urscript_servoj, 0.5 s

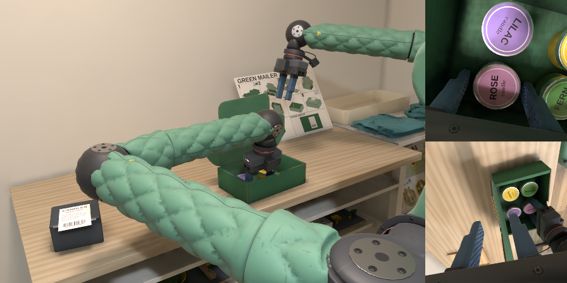R joints 118 45 -104 84 -55 87 -52, 850 -257 255, -4 34 -94, -100 -2 3, 35. L joints 96 24 -93 107 83 -86 86, 730 -58 26, 21 1 -98, 4 -100 0, 68. Torso joints 470. Base. Camera -189 614 566, 82 -46 -33, -51 -86 -5
servoj([2.0563, 0.7893, -1.8196, 1.4743, -0.9599, 1.5125, -0.9136]) # right
rq_move(173) # right
servoj([1.6837, 0.4258, -1.6300, 1.8730, 1.4445, -1.5091, 1.4946]) # left
rq_move(97) # left
set_torso([0.470])
set_base([0.000, 0.000, 0.0000])

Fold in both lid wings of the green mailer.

servoj([2.0564, 0.7901, -1.8198, 1.4766, -0.9606, 1.5113, -0.9128]) # right
servoj([1.7327, 0.4437, -1.5787, 1.8763, 1.4971, -1.5439, 1.4418]) # left
set_torso([0.471])
set_base([0.000, 0.000, 0.0001])
